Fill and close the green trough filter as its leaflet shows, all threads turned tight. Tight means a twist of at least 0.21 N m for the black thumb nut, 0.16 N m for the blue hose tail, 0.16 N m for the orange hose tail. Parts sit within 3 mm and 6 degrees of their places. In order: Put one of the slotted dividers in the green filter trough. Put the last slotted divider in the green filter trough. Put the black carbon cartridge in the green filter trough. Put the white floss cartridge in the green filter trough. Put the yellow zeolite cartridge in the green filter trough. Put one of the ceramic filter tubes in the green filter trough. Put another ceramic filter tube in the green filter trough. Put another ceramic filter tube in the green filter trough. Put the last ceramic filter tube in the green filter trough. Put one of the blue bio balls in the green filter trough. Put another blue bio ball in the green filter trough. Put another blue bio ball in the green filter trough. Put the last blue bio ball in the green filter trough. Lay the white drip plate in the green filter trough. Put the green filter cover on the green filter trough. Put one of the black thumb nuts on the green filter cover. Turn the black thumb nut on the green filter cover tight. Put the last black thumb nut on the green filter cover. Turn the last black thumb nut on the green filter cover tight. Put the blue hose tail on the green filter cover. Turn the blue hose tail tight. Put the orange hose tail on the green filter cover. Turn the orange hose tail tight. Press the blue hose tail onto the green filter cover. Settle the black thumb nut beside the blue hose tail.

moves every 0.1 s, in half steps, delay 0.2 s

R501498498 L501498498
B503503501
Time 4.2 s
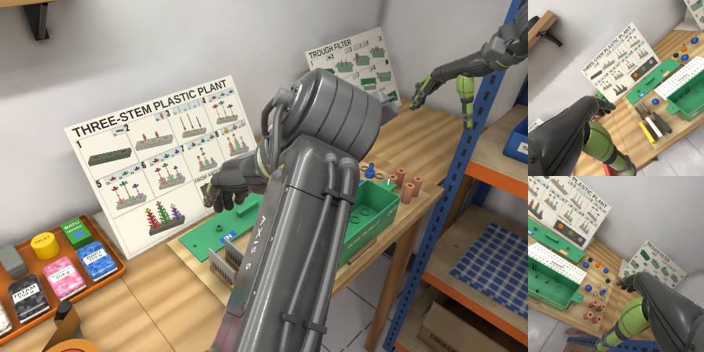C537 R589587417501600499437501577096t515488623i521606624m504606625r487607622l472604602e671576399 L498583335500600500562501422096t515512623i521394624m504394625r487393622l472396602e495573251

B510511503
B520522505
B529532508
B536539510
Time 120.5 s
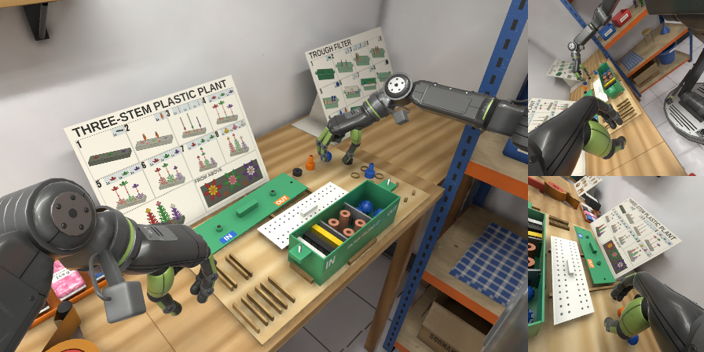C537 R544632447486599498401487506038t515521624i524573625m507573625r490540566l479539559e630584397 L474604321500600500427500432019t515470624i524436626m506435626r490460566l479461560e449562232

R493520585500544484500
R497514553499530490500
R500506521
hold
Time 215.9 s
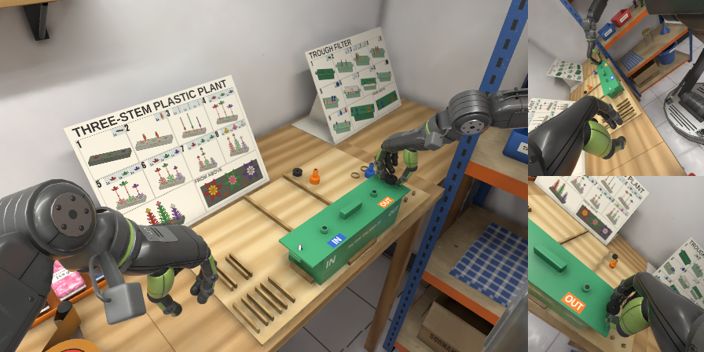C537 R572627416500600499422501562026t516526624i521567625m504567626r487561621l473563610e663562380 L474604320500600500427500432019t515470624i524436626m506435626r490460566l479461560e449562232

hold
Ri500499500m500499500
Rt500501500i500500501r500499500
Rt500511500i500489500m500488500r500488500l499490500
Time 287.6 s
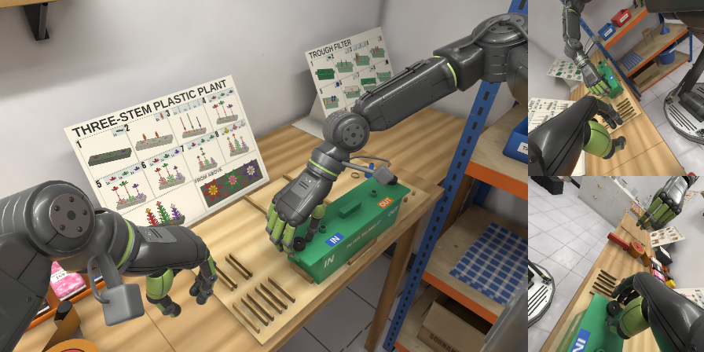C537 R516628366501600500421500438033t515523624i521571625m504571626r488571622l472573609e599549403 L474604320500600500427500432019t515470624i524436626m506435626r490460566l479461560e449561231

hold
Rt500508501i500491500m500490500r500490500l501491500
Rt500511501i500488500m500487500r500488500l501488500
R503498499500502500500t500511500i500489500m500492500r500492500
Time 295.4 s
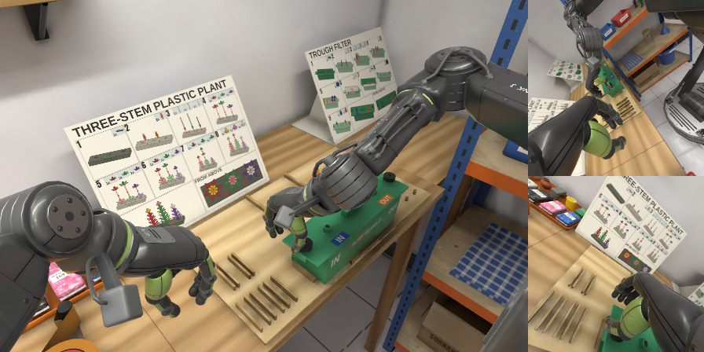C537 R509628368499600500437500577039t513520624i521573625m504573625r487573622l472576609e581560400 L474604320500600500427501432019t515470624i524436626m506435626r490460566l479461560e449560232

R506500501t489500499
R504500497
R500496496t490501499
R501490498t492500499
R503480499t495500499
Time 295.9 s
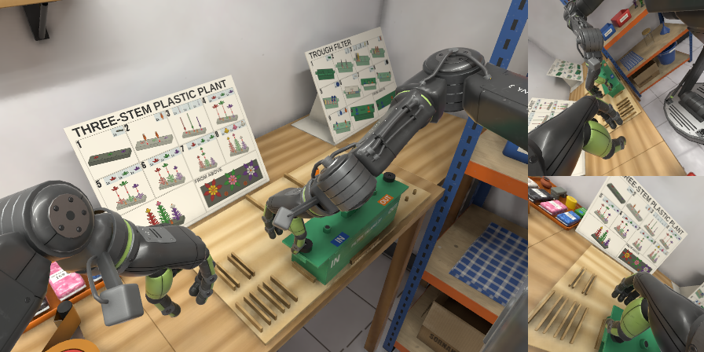C537 R508628368500600500437500577038t511520624i521573625m504573625r487573622l472576609e580561399 L474604320500600500427501432019t515470624i524436626m506435626r490460566l479461560e449560232

R505474498t498499500
R511472497t500499500e505480503 Le499500502
R523480494498478499500t502499501e533480511
R537488490498454499500t507500501e563484518
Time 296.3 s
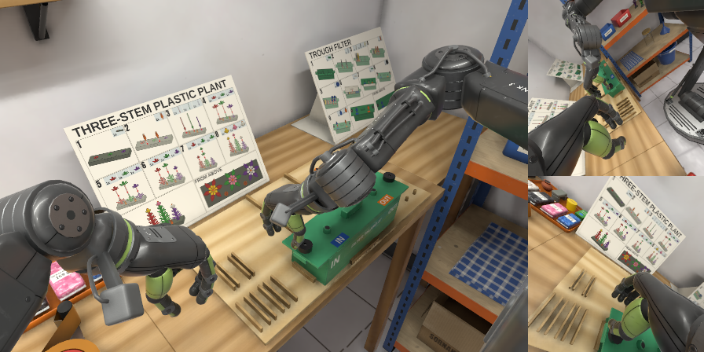C537 R508625367500600501437500577037t506521623i521573625m504573625r487573622l472576609e580559399 L474604320500600500427501432019t515470624i524436626m506435626r490460566l479461560e449560231

R544494490500444500500t508500501e576490518
R544498490500444500500e578494515
R532498492500462500500
R514498496500484500500
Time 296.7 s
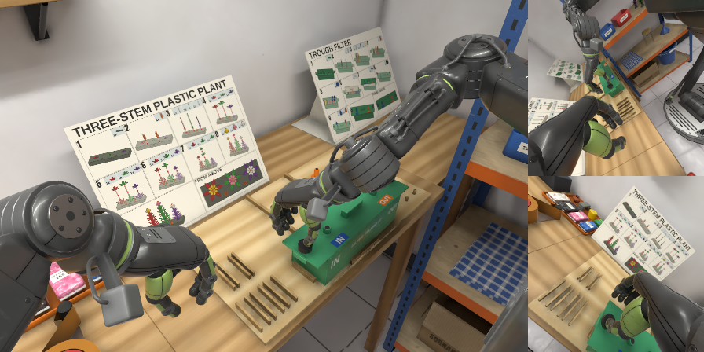C537 R514622365501600500418500558038t512520624i521573625m504573625r487573622l472576609e590556402 L474604320500600500427501432019t515470624i524436626m506435626r490460566l479461560e449560231

hold
hold
hold
hold
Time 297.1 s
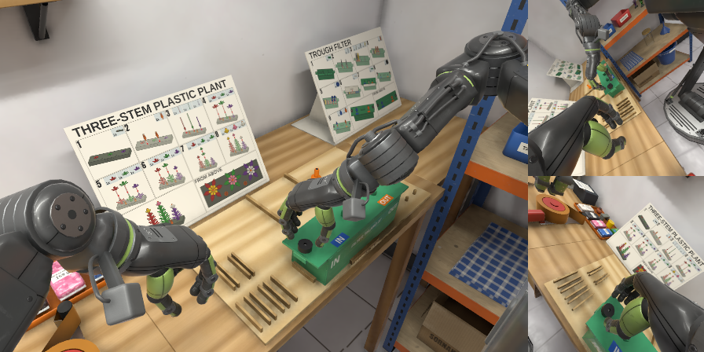C537 R518622365500600500409500542038t515520625i521573625m504573625r487573622l472576609e598555403 L474604320500600500427500432019t515470624i524436626m506435626r490460566l479461560e449561231

R520484527500514500500
R539474558500530500500
R558480590500546500500e578492503
R572496611500556500500e587500499
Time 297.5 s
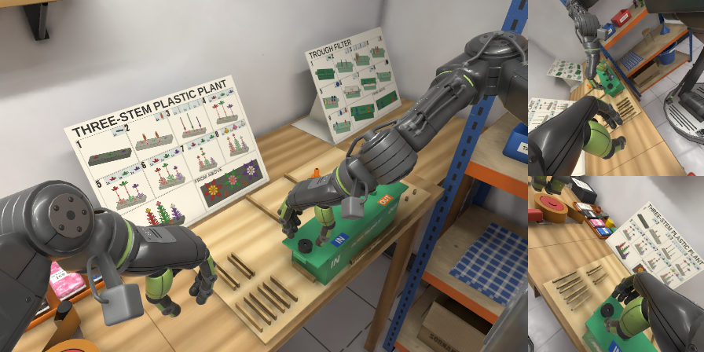C537 R519621367501600500411501546038t515520625i521573625m504573625r487573622l472576609e599555403 L474604320500600500427501432019t515470624i524436626m506435626r490460566l479461560e449561231

R576504620500562500500e584502495
R576506620500562500500e571504491
R576508620500562500500e563508489 Le498504504
R577508619501562498500e550508488
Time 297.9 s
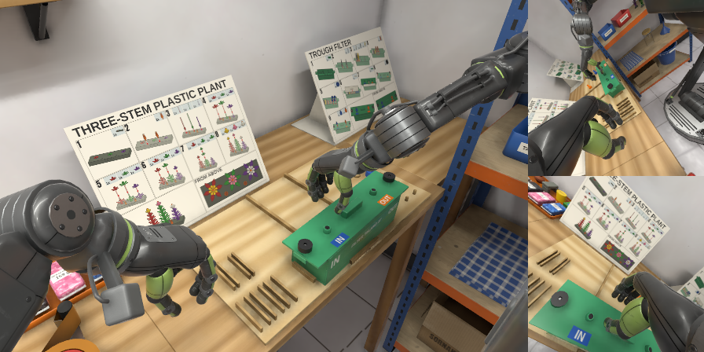C537 R532619389500600500435501576038t515520625i521573625m504573625r487573622l472576609e617554403 L474604320500600500427501432019t515470624i524436626m506435626r490460566l479461560e449560231

R575508618503562499500e540508490
R574506620503562499500e532506492
R575506618500562500500e519506494
R574508620500562500500e505504498
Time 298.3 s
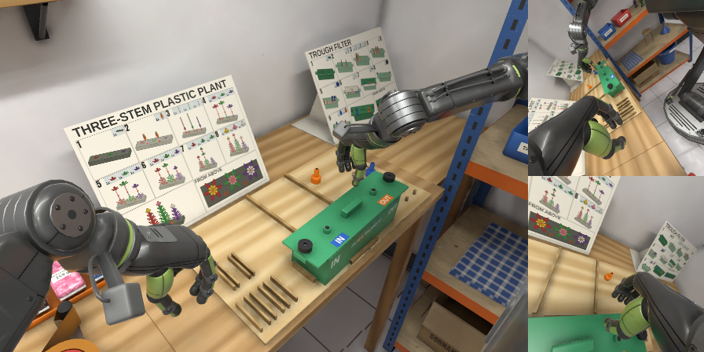C537 R548621415500600500476500597038t515520625i521573625m504573625r487573622l472576609e629556400 L474604320500600500427500432019t515470624i524436626m506435626r490460566l479461560e449561231

R575518618503560499500e495504502
R569530608503556499500
R549544578503540499500
R528554545503524499500
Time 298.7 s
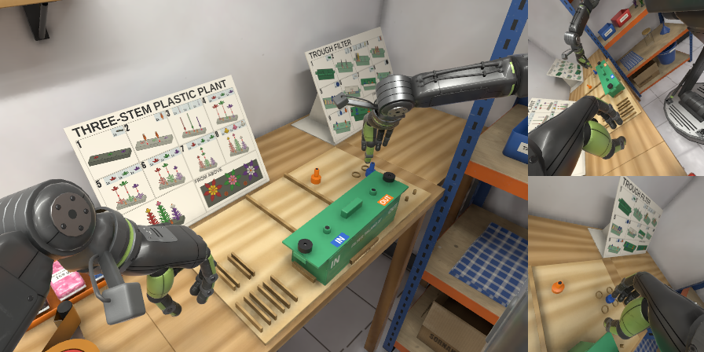C537 R564625441500600499522501597038t515520625i521573625m504573625r487573622l472576609e632557400 L474604320500600500427500432019t515470624i524436626m506435626r490460566l479461560e449561231

R511536517503510499500
R503512504
R499498497
R500496496500500500500
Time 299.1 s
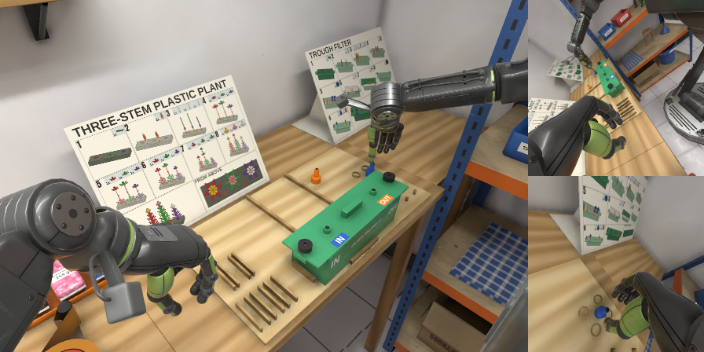C537 R572634453501600500543500590038t515520625i521573625m504573625r487573622l472576609e628560401 L474604321500600500427500432019t515470624i524436626m506435626r490460566l479461560e449561231

hold
hold
hold
hold
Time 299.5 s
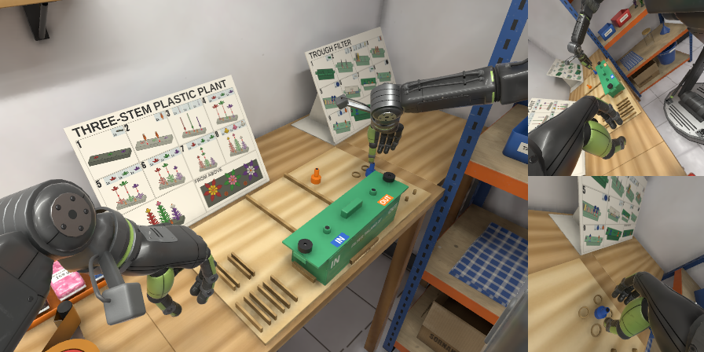C537 R572634453501600500543500590038t515520625i521573625m504573625r487573622l472576609e628561401 L474604320500600500427500432019t515470624i524436626m506435626r490460566l479461560e449561231

R499498497
R497498496
hold
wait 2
R504516500
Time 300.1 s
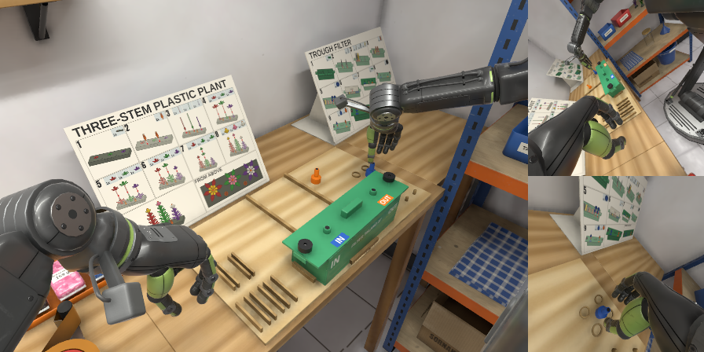C537 R571634453501600500543500591038t515520625i521573625m504573625r487573622l472576609e628561401 L474604320500600500427500432019t515470624i524436626m506435626r490460566l479461560e449561231

R506538501
R504550500
R502550501
R503542499
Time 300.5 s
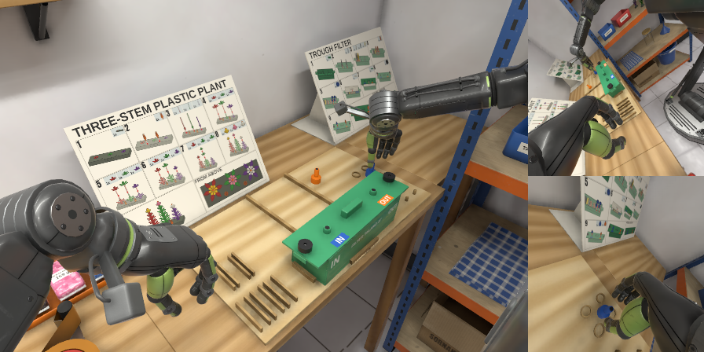C537 R572640454501600500543500590038t515520625i521573625m504573625r487573622l472576609e627562401 L474604320500600500427500432019t515470624i524436626m506435626r490460566l479461560e449561231

R502528496
R501512498
R501502498
hold
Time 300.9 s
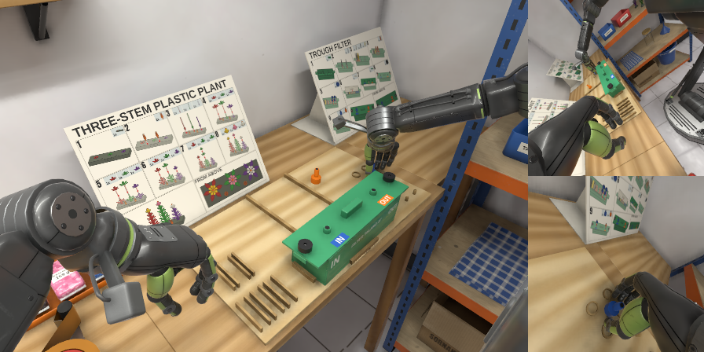C537 R572648454501600500543500591038t515520625i521573625m504573625r487573622l472576609e625566401 L474604320500600500427500432019t515470624i524436626m506435626r490460566l479461560e449561231

hold
Rt500506500i500496500m500496500r500494500l500494500
hold
Ri500496500m500496500r500494500l500495500
Rt500505500i500496500m500496500r500494500l500495500
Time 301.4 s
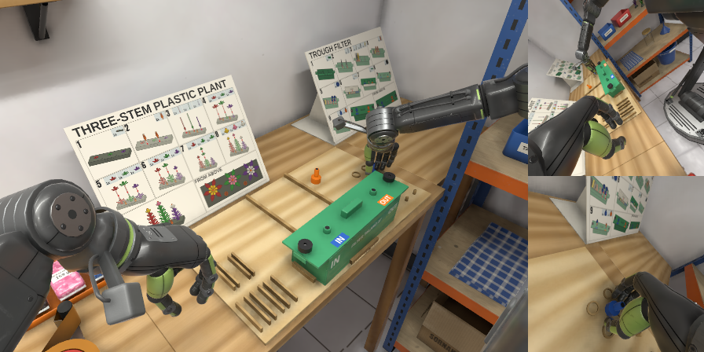C537 R572648454501600500542500591034t515522625i521571625m504571625r487571622l472573609e625566401 L474604320500600500427500432019t515470624i524436626m506435626r490460566l479461560e449561231

Rt500505500i500496500m500496500r500494500l500495500
Rt500505500i500496500m500496500r500494500l500495500
Rt500500499i500495500m500495500r500494499l500495500
Rt500502499i500499500m501500500r500499499l500497500
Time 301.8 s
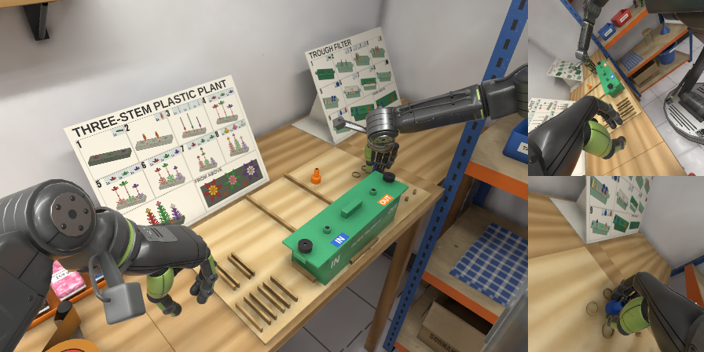C537 R572648454501600500543500591024t515528625i521567625m504567625r487563622l472567609e625566401 L474604320500600500427500432019t515470624i524436626m506435626r490460566l479461560e449561231

Rt501509498i500497499m500499499
Rt501517496i500495498m500499499r500502500
R501492498t502519495i500492498m500496499
R501462498t501516495m500495498e507480499
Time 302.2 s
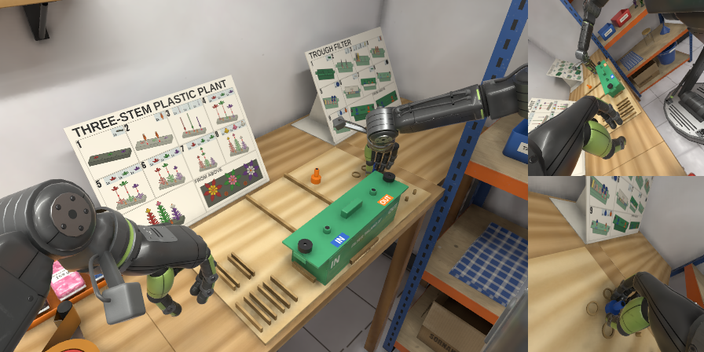C537 R572648454501600500543500591022t515529624i521566625m504566625r487561621l472563609e625566401 L474604320500600500427500432019t515470624i524436626m506435626r490460566l479461560e449561231

R499426497500494500500t501515495i499490497m501493497r500499500e520466497
R489410483500468500500i499489497e541462491
R482414465500438500500
R477438454500416500500
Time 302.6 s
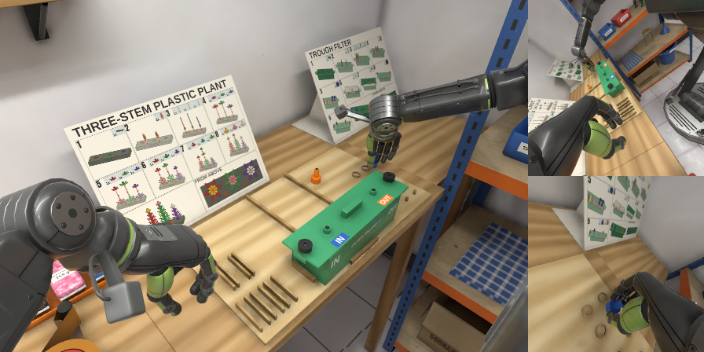C537 R572638453501600500538500592020t516532624i521566625m504567625r487561621l472563609e627562401 L474604321500600500427500432019t515470624i524436626m506435626r490460566l479461560e449561231

R474464447500404500500
R470480445498398499500
R469482447498398499500
R472482451499404502500
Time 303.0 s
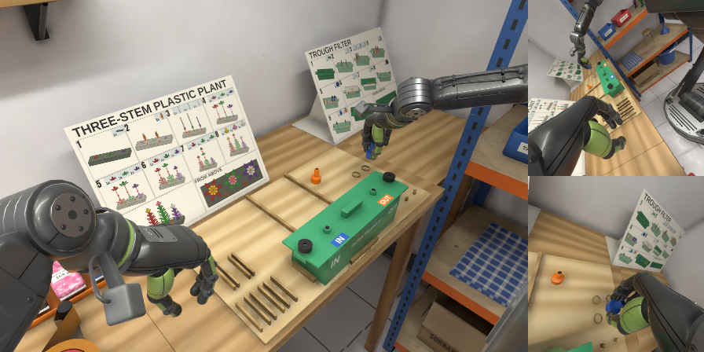C537 R566627443501600500476500597020t516531624i521566625m504566625r487560621l472563609e642559396 L474604320500600500427500432019t515470624i524436626m506435626r490460566l479461560e449561231

R476482453499412502500e520492488 Le497500501
R476484455499416502500
R475484457499418502500
R478486456497418501500
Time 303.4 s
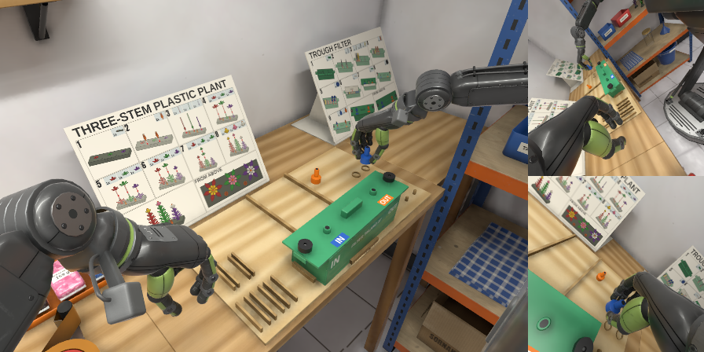C537 R561624433501600500419501559020t516531624i521566625m504566625r487560621l472563609e649558392 L474604320500600500427500432019t515470624i524436626m506435626r490460566l479461560e449561232

R476484455497416501500
R475482454497412501500
R473482449498406499500
R472482446498402499500e431494531
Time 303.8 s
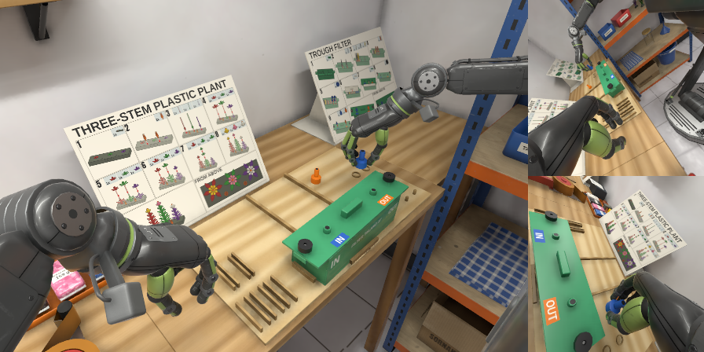C537 R556621424501600500400501501020t516531624i521566625m504566625r487560621l472563609e647558393 L474604320500600500427500432019t515470624i524436626m506435626r490460566l479461560e449561232

R470482445498398499500
R470480445499398502500
R470482445498398499500
R472482446498398499500e397496522
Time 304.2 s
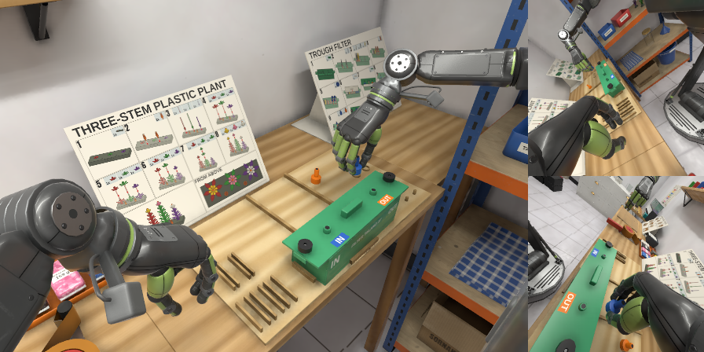C537 R550617413501600500425500434020t516531624i521566625m504566625r487560621l472563609e634557399 L474604320500600500427500432019t515470624i524436626m506435626r490460566l479461560e449561232

R472482446498398499500e394490516
R472480446501398498500e396488508
R472480446501398498500e395488500
R474482447499398497500e399488493
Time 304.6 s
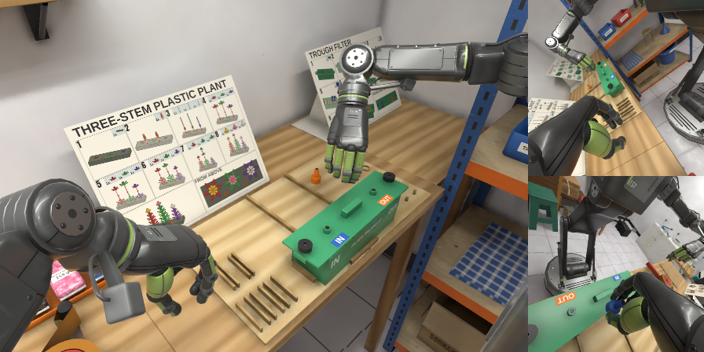C537 R544613402501600499491499400020t516531624i521566625m504566625r487560621l472563609e614556403 L474604320500600500427500432019t515470624i524436626m506435626r490460566l479461560e449560231

R473480449500400500500e404488489
R471480448500400500500e408462480
R471482448500398500500e407438470
R471484448501400498500e415438463
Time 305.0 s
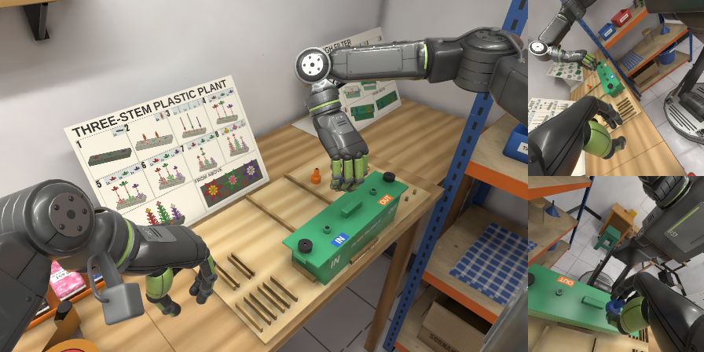C537 R537609391501600500562499422020t516531624i521566625m504566625r487560621l472563609e594554402 L474604320500600500427500432019t515470624i524436626m506435626r490460566l479461560e449561231

R475510450500404500500e427470467
R477544454498412499500e435508474
R485566469498438499500e452528483
R494572486500470500500
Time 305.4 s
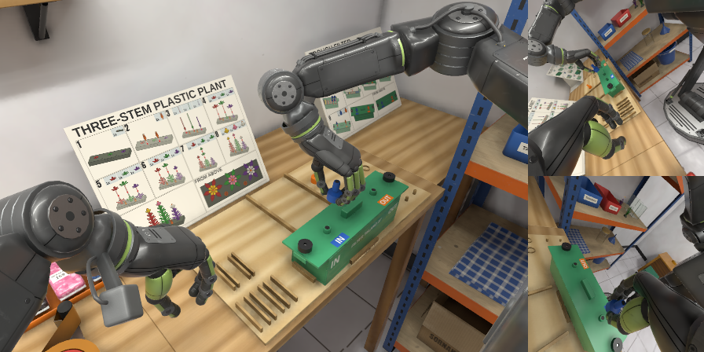C537 R531610380501600501599499484020t516531624i521566625m504566625r487560621l472563609e577543396 L474604320500600500427501432019t515470624i524436626m506435626r490460566l479461560e449561231

R502550496
R504518500499498502500
R503500499
hold
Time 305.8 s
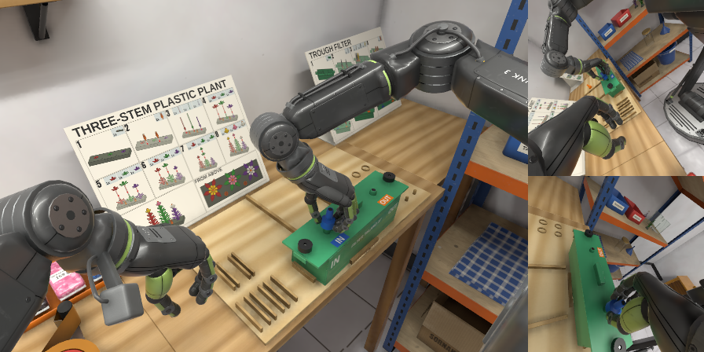C537 R530623377502600500600498505020t516531624i521566625m504566625r487560621l472563609e569549394 L474604320500600500427500432019t515470624i524436626m506435626r490460566l479461560e449561231

hold
hold
R504498502
R505498503
hold
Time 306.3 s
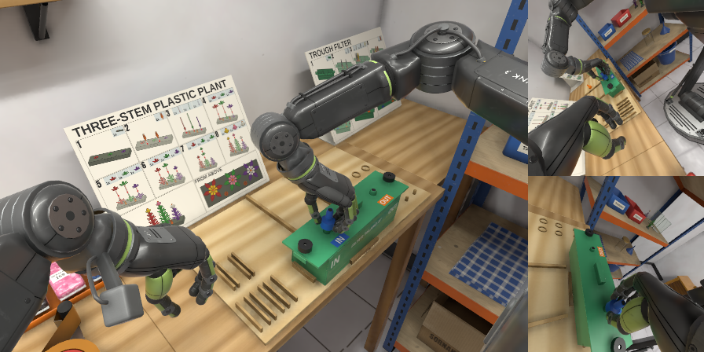C537 R529622377501600500600499505020t516531624i521566625m504566625r487560621l472563609e570549394 L474604320500600500427501432019t515470624i524436626m506435626r490460566l479461560e449561231

R504498500
hold
hold
R501506503
R502512505
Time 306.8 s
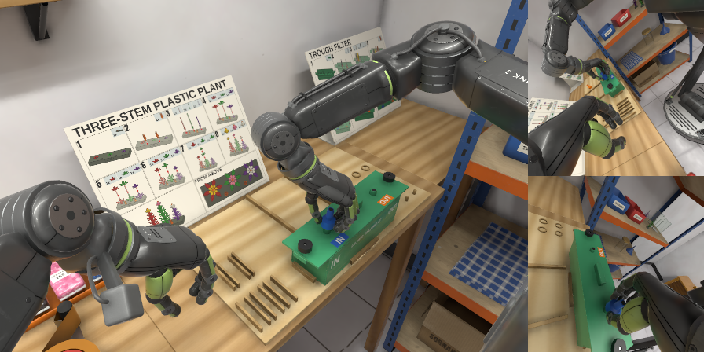C537 R530622378501600500600499505020t516531624i521566625m504566625r487560621l472563609e570549394 L474604320500600500427501432019t515470624i524436626m506435626r490460566l479461560e449561231

R503514504t500514496m500493498
R502510501
R503506499
hold
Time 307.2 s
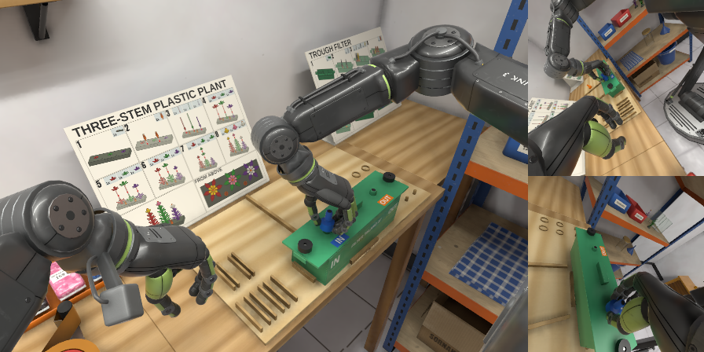C537 R530625378502600500600499505020t515531624i521566625m504566625r487560621l472563609e570551394 L474604320500600500427501432019t515470624i524436626m506435626r490460566l479461560e449561231

R502498501502500501500
hold
hold
R502500501
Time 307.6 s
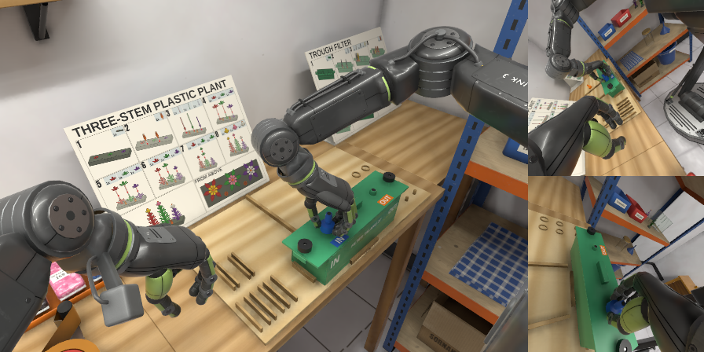C537 R530626378501600501600499505020t515531624i521565625m504566625r487560621l472563609e570551394 L474604320500600500427501432019t515470624i524436626m506435626r490460566l479461560e449561231

R502500501500508500500
R504500502500548500500e509504505
R505500503499592502500
R508500502499612502500t503515496
R508500502501618503500e558516527
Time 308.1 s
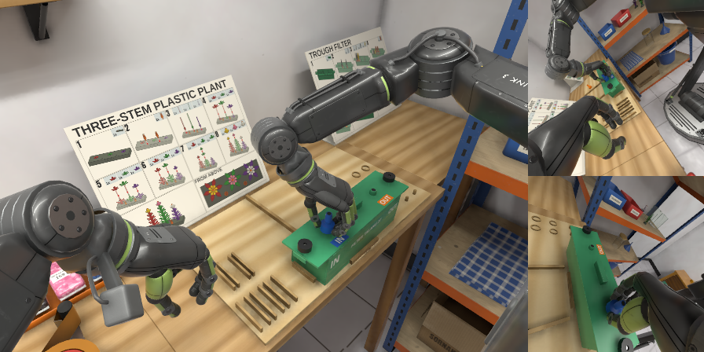C537 R530626378502600501600498491020t514531624i521565625m504566625r487560621l472563609e570552394 L474604320500600500427501432019t515470624i524436626m506435626r490460566l479461560e449561231

R508500502502618501500e570506526
R509500500500618500500e586502526
R507500499499616502500e597498523
R507500499501618503500
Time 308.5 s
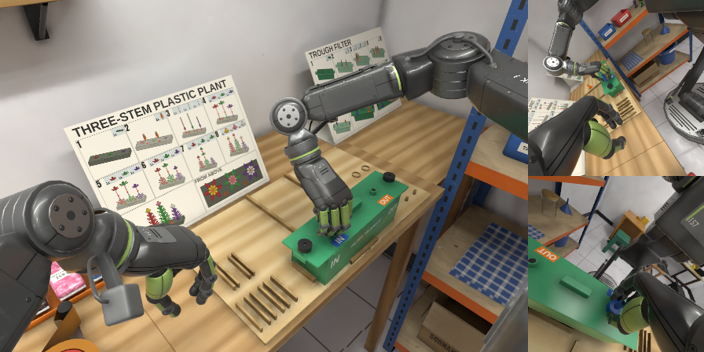C537 R531626378501600500559500419020t514531624i521565625m504566625r487560621l472563609e582554400 L474604320500600500427501432019t515470624i524436626m506435626r490460566l479461560e449561231

R508500498502618501500e608494511
R508500498500616500500e601484502
R505500498499608502500
R505500498499598502500e564468491
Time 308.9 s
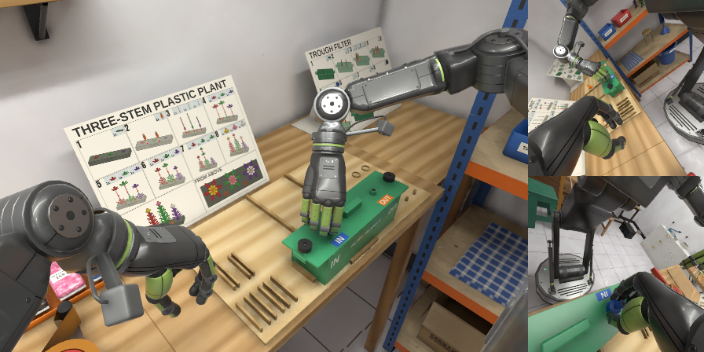C537 R531626378501600501477501403020t515531624i521565625m504566625r487560621l472563609e603553403 L474604320500600500427501432019t515470624i524436626m506435626r490460566l479461560e449561231

R506500497499582502500
R504500497500562500500
R504500497500546500500
R504500497502540501500
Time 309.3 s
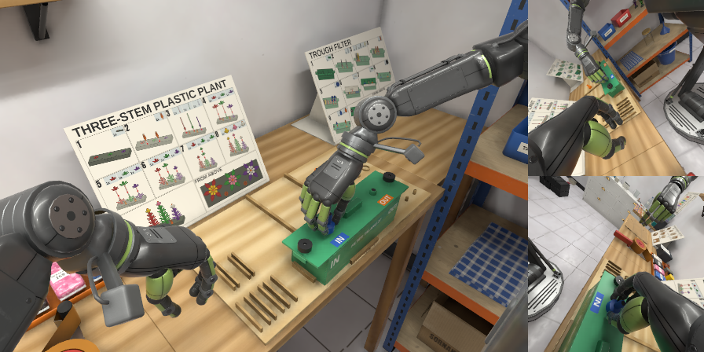C537 R531626377501600500419501442020t515531624i521566625m504567625r487560621l472563609e617547402 L474604320500600500427501432019t515470624i524436626m506435626r490460566l479461560e449561231

R504500497502540501500e487456491
R505500496500540500500e497482496
R506502494498546499500e518530505
R505502496500554500500e527568510
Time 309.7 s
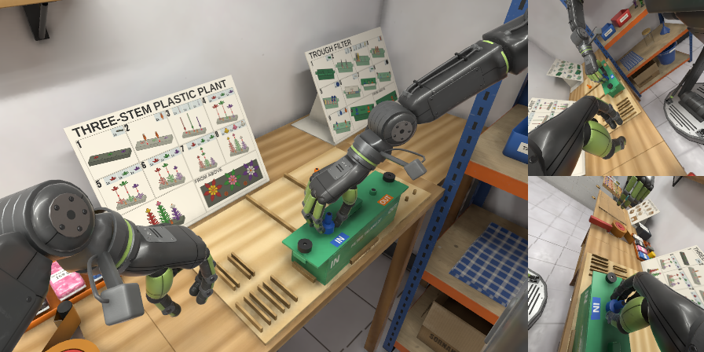C537 R531626377501600500404501471020t516531624i521566625m504566625r487560621l472563609e617538400 L474604320500600500427501432019t515470624i524436626m506435626r490460566l479461560e449561231

R504500497500560500500e522582510
R504500497500564500500e502568508
R502500496501576498500
R501500498503588499500
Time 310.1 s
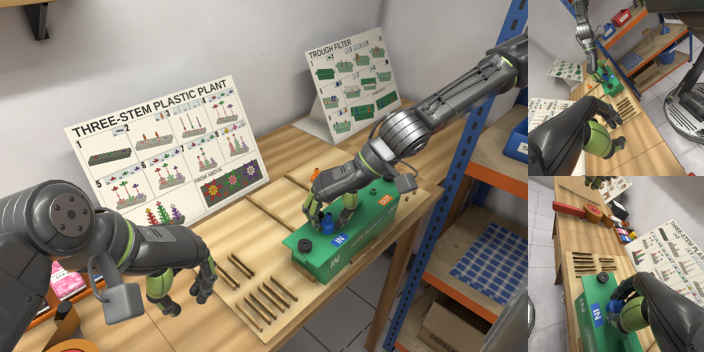C537 R531626376501600499400501508020t515531624i521566625m504567625r487560621l472563609e621548402 L474604320500600500427500432019t515470624i524436626m506435626r490460566l479461560e449561231

R499500497502600501500
R499500497500610500500e386522505
R498500499500614500500
R498500499501616498500e373524482
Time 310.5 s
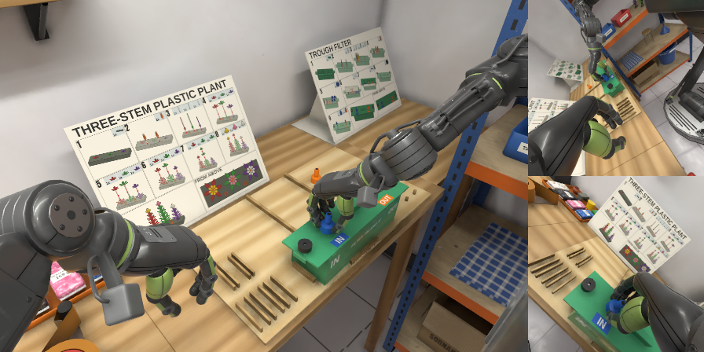C537 R530626376500600500424501565020t516531624i521566625m504566625r487560621l472563609e610557404 L474604320500600500427500432019t515470624i524436626m506435626r490460566l479461560e449561231

R498500499501618498500e378488473 Le499502502
R500500500501618498500e387446464
R500498500501596498500e416438466
R501498498501550498500
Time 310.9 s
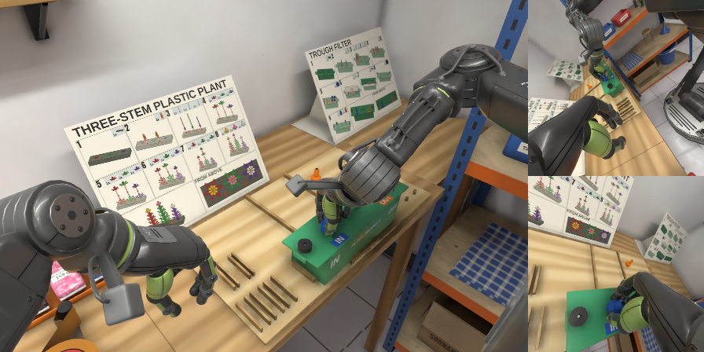C537 R530626377500600499499501600020t515531624i521565625m504566625r487560621l472563609e585558401 L474604320500600500427500432019t515470624i524436626m506435626r490460566l479461560e449561232

R501498498499514497500
R503500499498502499500
hold
hold
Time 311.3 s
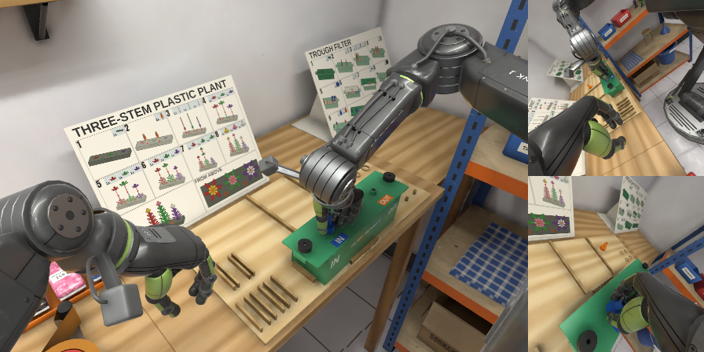C537 R529626377501600501542499591020t515531624i521565625m504567625r487560621l472563609e574551396 L474604320500600500427501432019t515470624i524436626m506435626r490460566l479461560e449560231

R504500500t501508498i500494499m500496499
R506500501500490500500t500501500i500499500m500499500
R506498501500452500500t500498500i500502500m500502500r500502500l500502500e525480509
R504496500500410500500t500496500i500504500m500505500r500505500l500505500
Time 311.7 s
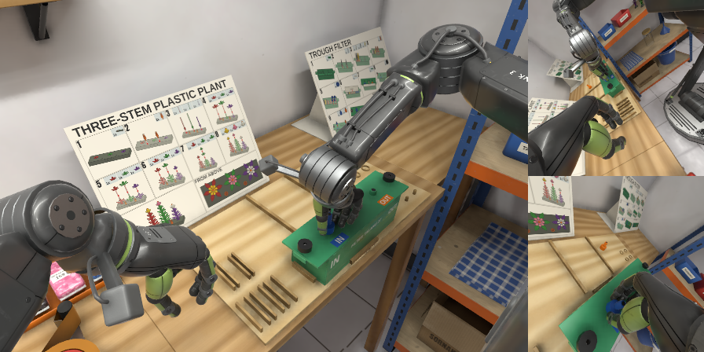C537 R530626377501600500541499591021t515530625i521565626m504566625r487560621l472563609e574551396 L474604320500600500427501432019t515470624i524436626m506435626r490460566l479461560e449560231

R504494500500390500500t499492500i500507500m500507500r500509500l500510500e572466518
R505494498500384500500t499493499i500504500m500504500r500509500
R505496498500384500500m500501500e609478518
R505496498500382500500t500499500m500499500r500503500
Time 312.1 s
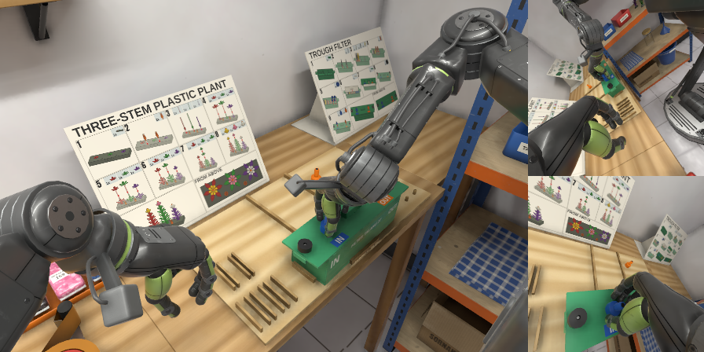C537 R530626377501600500477500597032t515524625i521571626m504572625r487567621l472570609e584546399 L474604320500600500427501432019t515470624i524436626m506435626r490460566l479461560e449561231

R505498498500382500500t500501500e616484504
R504496500499388502500
R502496501499416502500
R502496501499444502500e519470490
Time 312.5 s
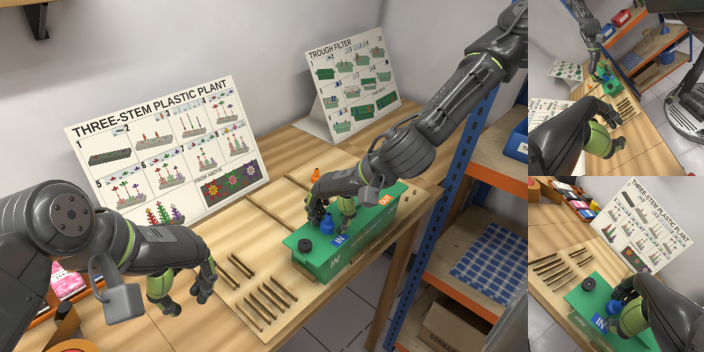C537 R531626377502600500411502546035t515522624i521571626m504572625r487571621l472573609e607542402 L474604320500600500427501432019t515470624i524436626m506435626r490460566l479461560e449561231

R501498498499458502500
R501498498497462501500
R503498499498464499500e483466489
R502496501500464500500e489486494
